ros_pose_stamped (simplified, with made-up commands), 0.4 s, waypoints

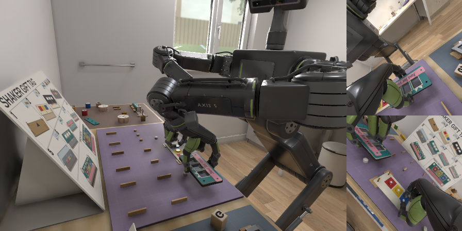R 389 -32 8, 0 -1 -100, 97 26 0, 5, tips 18 32 107, 19 60 108, 7 43 71, -10 40 62, -21 39 56. L 413 167 53, 1 -1 -100, 100 -1 1, 55, tips 15 -11 124, 24 -81 125, 6 -81 125, -10 -43 56, -22 -42 51. Base. Camera 683 568 345, -40 -86 -31, -91 40 5
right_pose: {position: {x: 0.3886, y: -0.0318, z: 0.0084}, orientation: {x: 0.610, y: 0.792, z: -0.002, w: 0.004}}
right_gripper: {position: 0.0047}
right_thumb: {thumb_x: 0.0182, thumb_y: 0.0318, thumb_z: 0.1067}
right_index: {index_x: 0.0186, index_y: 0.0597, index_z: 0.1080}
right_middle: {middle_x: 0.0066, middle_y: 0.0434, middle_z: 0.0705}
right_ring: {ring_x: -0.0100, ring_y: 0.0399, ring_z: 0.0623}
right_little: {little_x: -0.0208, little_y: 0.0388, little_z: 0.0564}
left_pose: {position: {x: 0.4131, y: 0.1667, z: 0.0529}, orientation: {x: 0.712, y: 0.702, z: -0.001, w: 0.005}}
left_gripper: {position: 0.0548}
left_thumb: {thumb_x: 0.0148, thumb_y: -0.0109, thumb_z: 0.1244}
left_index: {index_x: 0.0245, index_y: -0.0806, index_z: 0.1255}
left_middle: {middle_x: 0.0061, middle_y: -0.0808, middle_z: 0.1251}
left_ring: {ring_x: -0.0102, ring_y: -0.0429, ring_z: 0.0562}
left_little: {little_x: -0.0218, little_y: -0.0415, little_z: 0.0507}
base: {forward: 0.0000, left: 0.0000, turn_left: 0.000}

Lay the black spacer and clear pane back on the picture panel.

right_pose: {position: {x: 0.3983, y: -0.0344, z: 0.0089}, orientation: {x: 0.610, y: 0.792, z: -0.002, w: 0.004}}
right_gripper: {position: 0.0000}
right_thumb: {thumb_x: 0.0181, thumb_y: 0.0348, thumb_z: 0.1045}
right_index: {index_x: 0.0191, index_y: 0.0549, index_z: 0.1056}
right_middle: {middle_x: 0.0066, middle_y: 0.0435, middle_z: 0.0664}
right_ring: {ring_x: -0.0099, ring_y: 0.0409, ring_z: 0.0588}
right_little: {little_x: -0.0208, little_y: 0.0406, little_z: 0.0527}
left_pose: {position: {x: 0.4131, y: 0.1665, z: 0.0531}, orientation: {x: 0.712, y: 0.702, z: 0.000, w: 0.005}}
left_gripper: {position: 0.0398}
left_thumb: {thumb_x: 0.0161, thumb_y: -0.0298, thumb_z: 0.1225}
left_index: {index_x: 0.0236, index_y: -0.0707, index_z: 0.1244}
left_middle: {middle_x: 0.0057, middle_y: -0.0728, middle_z: 0.1241}
left_ring: {ring_x: -0.0105, ring_y: -0.0424, ring_z: 0.0559}
left_little: {little_x: -0.0212, little_y: -0.0411, little_z: 0.0516}
base: {forward: 0.0000, left: -0.0001, turn_left: 0.000}
